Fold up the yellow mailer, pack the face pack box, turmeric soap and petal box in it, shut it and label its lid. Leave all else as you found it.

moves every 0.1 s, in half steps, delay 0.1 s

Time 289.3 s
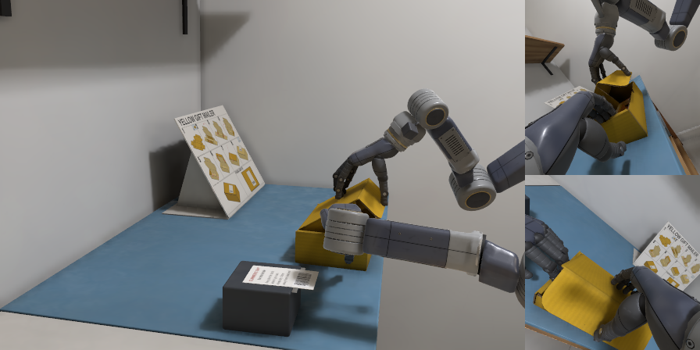C511 R552573550488599504405487529081t515498625i521594626m504594626r487591621l473589609e629576582 L541589517509579560493561421050t515486624i521421625m504420625r487420622l473418609e598571432

R496508501507500519500
R496506503505500520500t500504500i500498500m500499500r500498500l499502499 Li500503500
R496506503505500518500t500504500i500498500m500498500r500497500
R496506503504500516500t500504500i500498500l499502499
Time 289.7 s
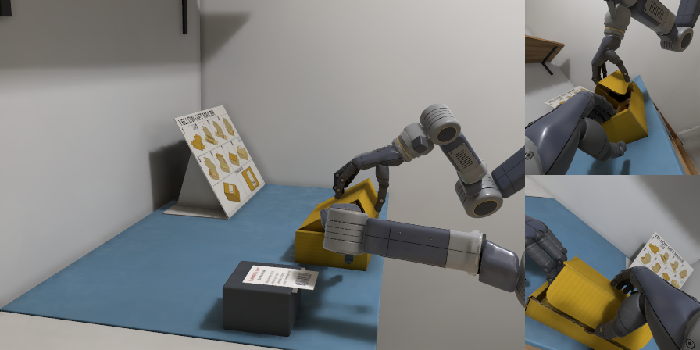C511 R551574551474596508408473528074t515502625i521591626m504592625r487589621l473587610e634580584 L541589517509579560493561421050t515486624i521421625m504421625r487420622l473418609e598571432

Rt500504500i500498500m500498500r500498500l499502499
Rt500505500i500497500m500497500r500498500l499501499
Rr500498500l499501499
R500500500t501505500i500498500m500497500r500497500l499501499 L500500500500500500500
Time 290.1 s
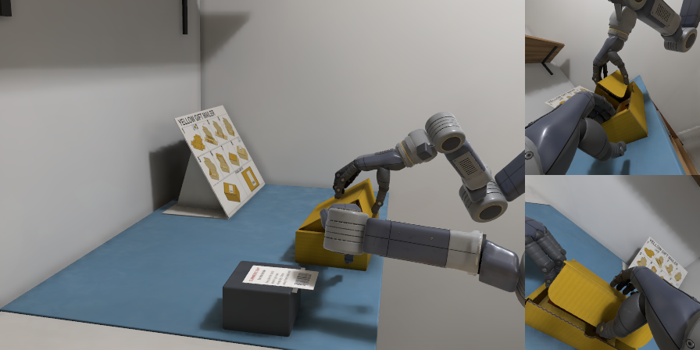C511 R550575551469595509410468528069t515505625i521588626m504589625r487587621l473585610e635582584 L541589517509579560493561421050t515486624i521421625m504421625r487420622l473418609e598571432

Rt501505500i500498500m500497500r500497500l499501499
Rt501505500i500497500r500497500l499501499
Rt500506500i500497500m500498500r500497500l499501498 Li499500500m499505499
Ri500497500m500497500l499501498
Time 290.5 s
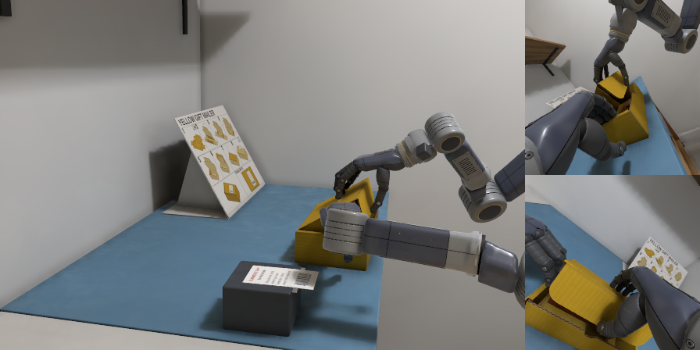C511 R550575551469595509410468528064t515507625i521586626m504586625r487583621l473582611e635582584 L541588518509579561493562422048t515486624i521423625m504423625r487420622l473418609e598571432

R500504500501500504500i500496500r500498500 L502510500496500499500i500499500m500504499
R498510500503500508500t501506500m500497500r500499500l500500499 L502522498492500499500m500503499
R502516500503500504500l500499500 L499518494490500499500i500499500
R506524499497500492500t501507500i500497500m500498500r500499500 L499500490
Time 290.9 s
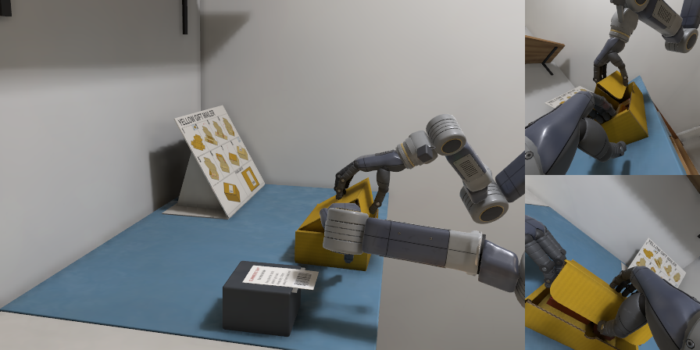C511 R550575551466593511411464527061t515508625i521585626m504585625r487582621l473583609e637583584 L541589517509580559492560420051t515486624i521420625m504420625r487420622l473418609e598571432

R510524497493500477500m500497500l500499500 L495478477496502499500i500502500
R514518496489500465500i500497500 L488456457
R518514497488500459500t500505500r500499500 L487450453m500507498
R520518499490500459500t500505500i500495500m500495500l500499500 L491460465e493476483
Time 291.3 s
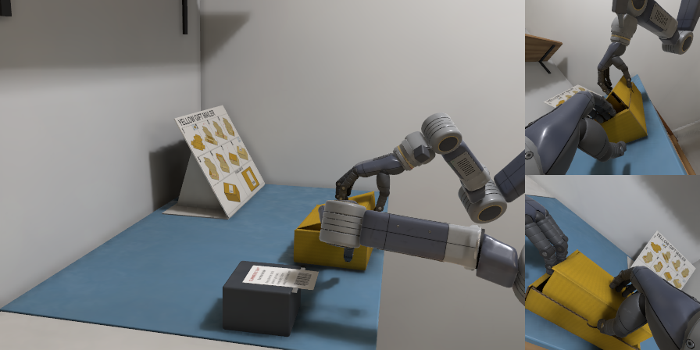C511 R553579550483598505406482529057t516511625i521584626m504585625r487581621l473581609e632580582 L539584511511581557492558419050t515486624i521421625m504421626r487420622l473418609e596567429

R516512496489500463500t500506499i500497500m500497500r500503500l500506500 L500482486m500499500
R514522496489500463500t499495500i500500499m500497501r500504500l500503500 Lm500495501
R514528496492500471500t499494500i500498500m500495501l500503500
R500500502500500502500m500493501l500501500 L500500502m500497500
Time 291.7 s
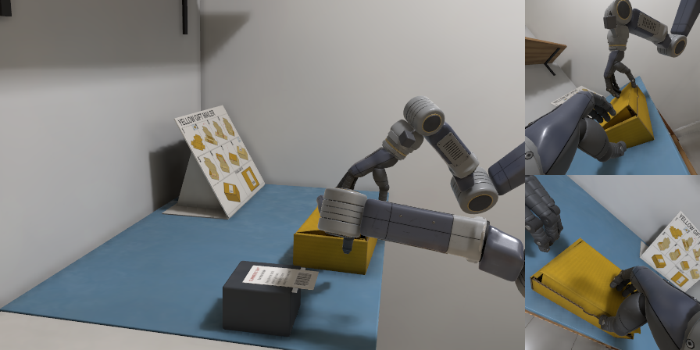C511 R555578549504600498405505529060t515513625i521588625m504590624r487584621l473585609e626574580 L538580508510581557492558419049t515486624i521421625m504423625r487420622l473418609e596565428

Ri500495501m500491502
Rm500492500l500501500
Rm500498500
Ri500501500
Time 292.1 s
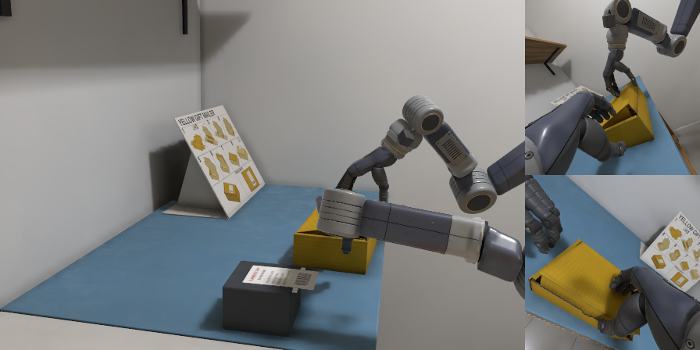C511 R554578550501600499404501530059t515510625i521584626m504584625r487585621l473587609e627575581 L538580508510581557492558419050t515486624i521421625m504421625r487420622l473418609e596565427

R504504499499500496500
R510514499496500488500 L502498502
R518530495493500479500 L502494502
R518536495495500477500i500499500m500496501 L502494502502500500500
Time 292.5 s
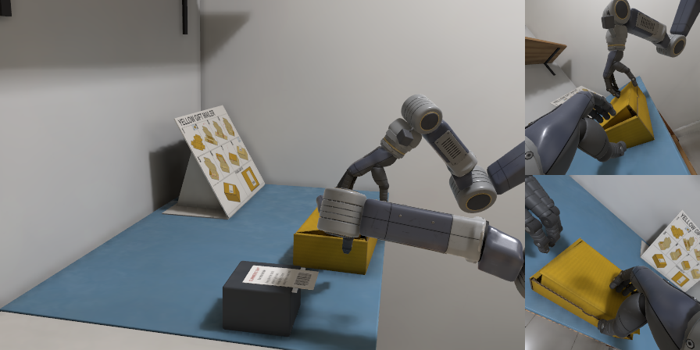C511 R554578549504600498405505530062t515510625i521586626m504587624r487585621l473587609e626574580 L538580508510581557492558419050t515486624i521421625m504421625r487420622l473418609e596565427

R516536496m500493501
Ri500494500m500491502 L500502502500500500500
Ri500493500m500489502
Ri500492500m500489502
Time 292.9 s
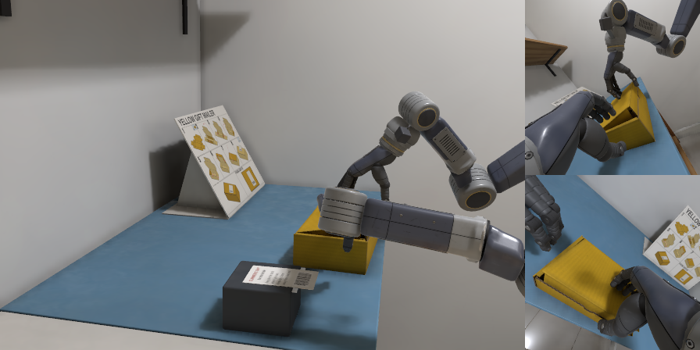C511 R555578549506600497405507530064t515510625i521588625m504589624r487585621l473587609e626573580 L538579508510581558492559420050t515486624i521421625m504421625r487420622l473418609e596565428

R512528498i500492500m500488502
R510516499i500492500m500487502
R506504499i500492500m500487502
R504494499m500487501
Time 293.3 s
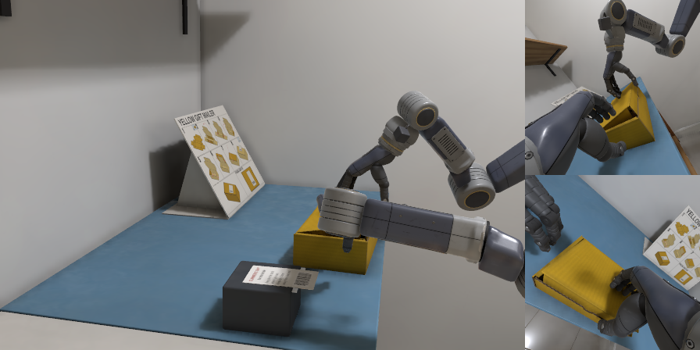C511 R555577549509600497405509530058t515509625i521582625m504585625r487585621l473587609e625572579 L538580508510581558492559420050t515486624i521421625m504421625r487420622l473418609e596566428

R502486502i500502501
R498480502i500504500m500498500
R498484502i500504500m500507500
Rm500509500
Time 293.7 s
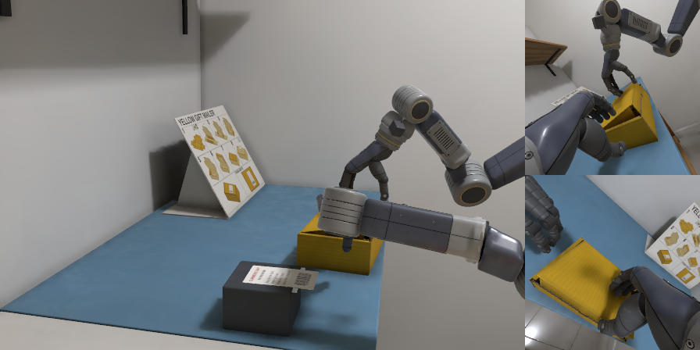C511 R554575549513599496405514529054t515509625i521583625m504576626r487585621l473587609e623569579 L538579508510581558492559420050t515486624i521421625m504421625r487420622l473418609e596566427

R502498500m500507499
hold
hold
R507502491500502500500
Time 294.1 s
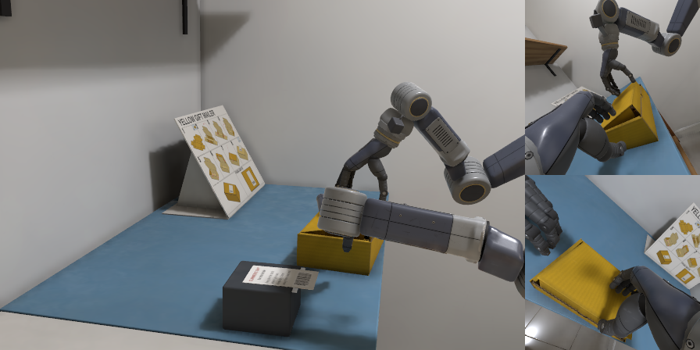C511 R554574549513599496405514529059t515509625i521584625m504584625r487585621l473587609e623569579 L538579508510581558492559420050t515486624i521421625m504421625r487420622l473418609e596566427

R509504480500504500500
R508504475500506500500
R509506479500506500500
R506512487
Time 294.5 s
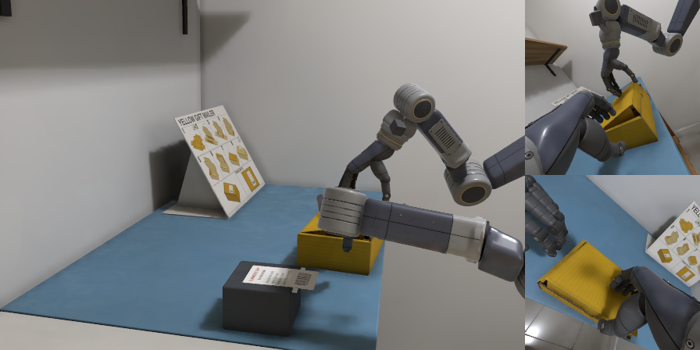C511 R556575545513599495407514533059t515509625i521584625m504584625r487585621l473587609e622570576 L538579508510581558492559420050t515486624i521421625m504421625r487420622l473418609e596566427

R504516497
R502518502
R502522502m500501501
Rm500502501
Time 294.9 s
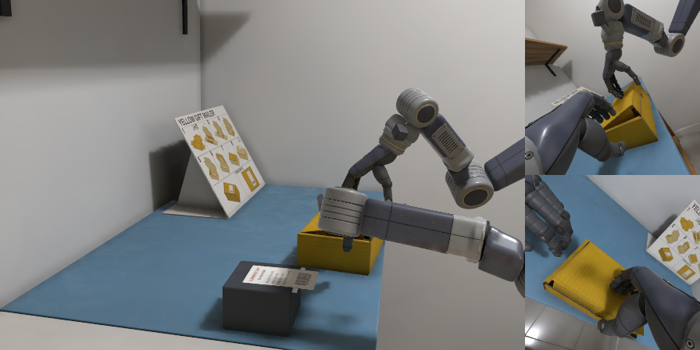C511 R556577544511599496407512533058t515509625i521583625m504583624r487585621l473587609e623571576 L538579508510581558492559420050t515486624i521421625m504421625r487420622l473418609e596565427

R504520501
Ri500502501m500504502
Ri500503501
Rm500505502
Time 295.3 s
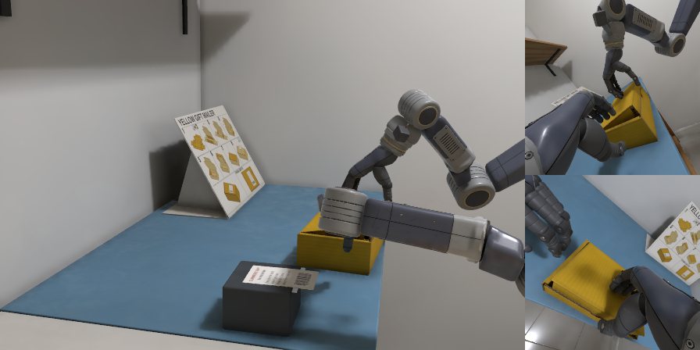C511 R556577544510599496406511533057t515509625i521582625m504582625r487585621l473587609e623571576 L538579508510581558492559420050t515486624i521421625m504421625r487420622l473418609e596565428

hold
R504516501t500503500i500497500m500498501r500496500l500496500 L501502504
R504500501499500494500t500511500i500490500m500491501r500488500l500488500 L508522511500504500500
R506480499500500498500t500511500m500490501 L514540516500510500500
R514472496501500506500t500504500i500498500m500498500r500495500l500495500 L514540514
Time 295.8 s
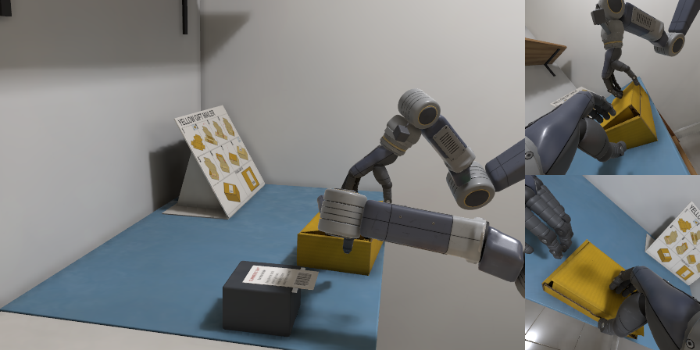C511 R556576544511599496407512533047t515516625i521577626m504578626r487577622l473578609e623570576 L539583509512581558490559420050t515486624i521421625m504421625r487420622l473418609e596567430

R520472495504500514500t501516497i500492499m500495499r500498500l500498500e503500510 L512530510
R521486495507500523500t502527493i500486497m500492498e514514514 L507526507
R520496495510500531500t500502500i500497500m500498500 L505524503
R516502496513500533500t499489502i500505501m500501500 L505522505
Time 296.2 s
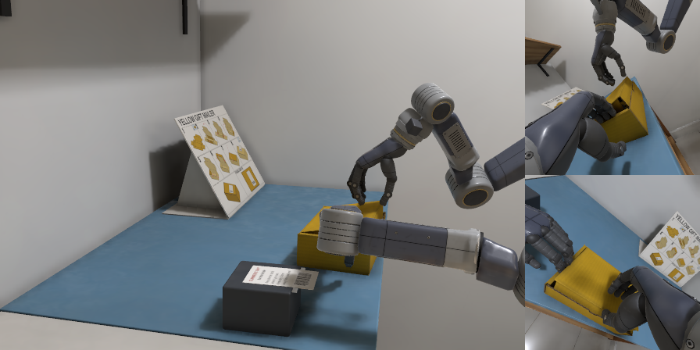C511 R559572542497600501406497534015t516537621i521565624m504570625r487573622l473575609e626574578 L540588511512580559489560421051t515486624i521420625m504419625r487420622l473418609e597570431

R514504496513500533500 L503520506i500501500
R514506498511500533500t500493501i500503500 Lm501505501
R514506498511500533500 Lm501506501
R514506496513500533500 Li500503500
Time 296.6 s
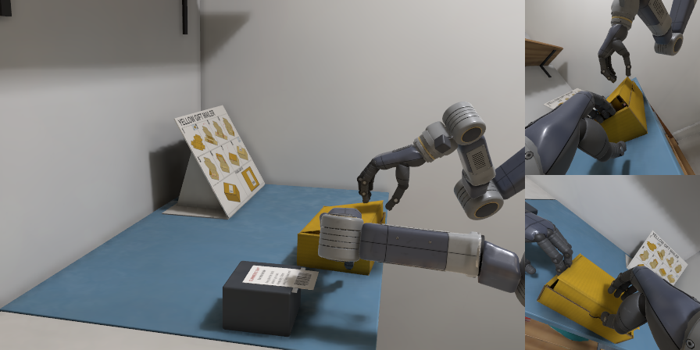C511 R561573542471595510410470532035t515522624i521572625m504572625r487573622l473575609e633582580 L540589511512579560489561422053t515486624i521419626m504417624r487420622l473418609e597570431

R514506496513500533500 Lm500507502
R512508498510500531500 Li500504500m500508502
R510512499508500527500e538524511 L505518507
R500518500504500516500e526514510 Lm500509501
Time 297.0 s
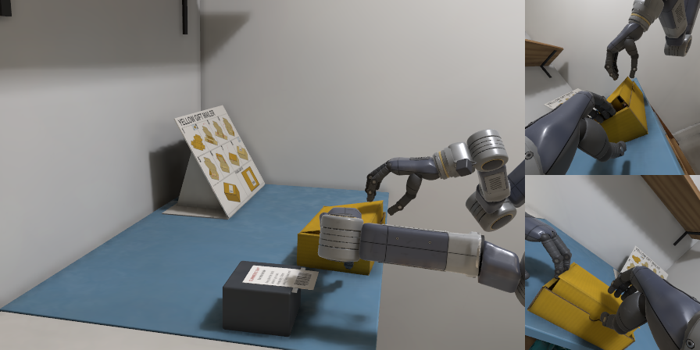C511 R563574541449584518421446528036t515521624i521572625m504572625r487573622l473575609e643589582 L540589511512579560488561422052t515486624i521420626m504418625r487420622l473418609e597570431

R489524506 Li500503499
R483526508 Lm500509500
R483522508
R491514505
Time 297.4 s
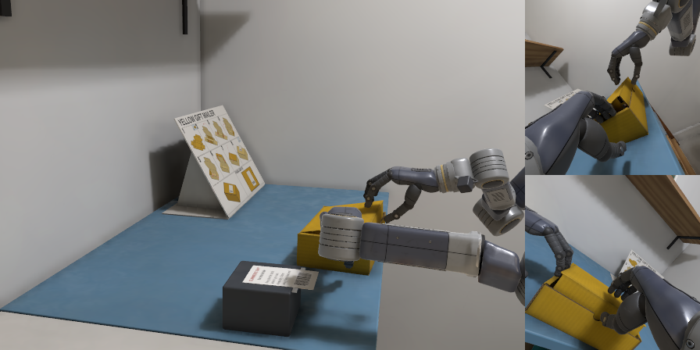C511 R560579542446582519423443528036t515521624i521572625m504572625r487573622l473575609e646590583 L540588511512579560488562422051t515486624i521422625m504419626r487420622l473418609e597570431

Li500501500m500509500
Lm500510500
hold
Rt500505500i500496500m500497500r500496500l500496500 Li500501501
R501500504502500502500t500512500i500488500m500489500r500488500l500488500 Li500500501
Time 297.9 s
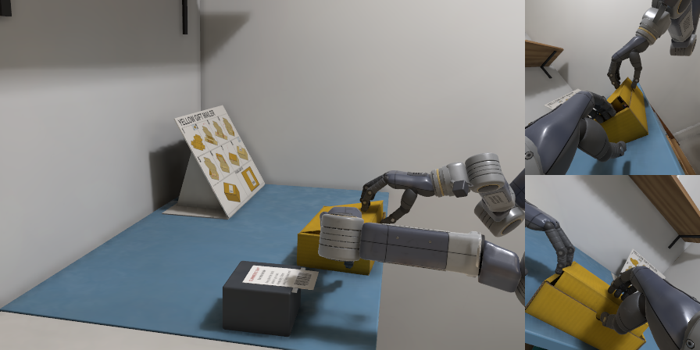C511 R559580542446582519423443528034t515522624i521572625m504572625r487572622l473574609e646591583 L540588511512579561488562422051t515486624i521422625m504419626r487420622l473418609e597570431

R501500504503500504500m500489500 Lm500511500
R500500502501500504500t501508498i500496499m500498500r500495500l500495500 Lm500511499
R502502502r500499500
R503502504501500504500t501509498i500496499m500496499r500497500l500498500 Lm501512499
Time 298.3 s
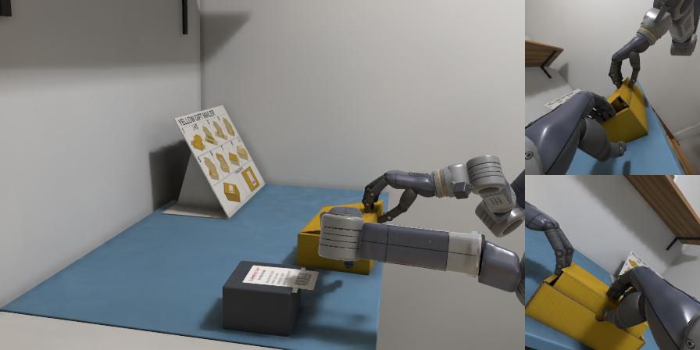C511 R559580542444580520424440527020t515531624i521565625m504567625r487563622l473564609e647591583 L540588511512579561488562422051t515486624i521422626m504419625r487420622l473418609e597570431

Rt500507499i500494499m500495499r500496500l500496500
R500500502501502504500m500496499r500498499
Rt500507498r500498499 Li500499500
R500502502500500502500i499498499 Lm500512499
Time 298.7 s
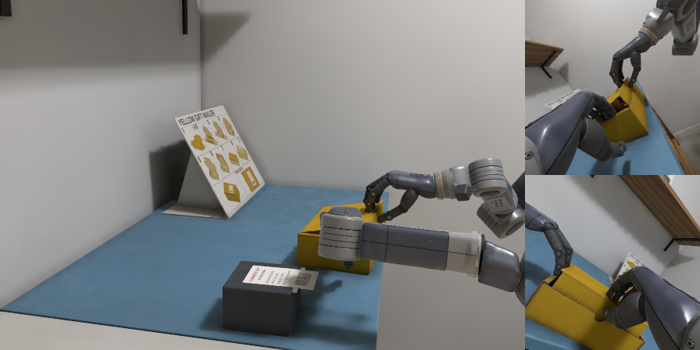C511 R560579542442578521426438527017t515531624i521562625m504564625r487561621l473561609e648592583 L540588511512579561488562422051t515486624i521421626m504419626r487420622l473418609e597570431

Lm500513499
Li500500499
R499502504i500497500
Lm500513498
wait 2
Li500500501
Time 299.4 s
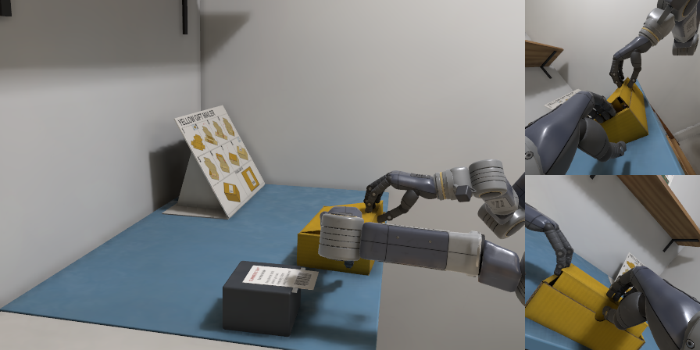C511 R560579542441578521427437527016t515532624i521562625m504564625r487561621l473560609e648592584 L540588511512579561488562422051t515486624i521421625m504420625r487420622l473418609e597570431

R497504505t499506499 Lm501514499
R495504505 Lm501514498
R495504505
Lm501514498
hold
Lm501514498
Li500500499
hold
hold
Lm501515498
Li500500501
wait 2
R491500507499500496500
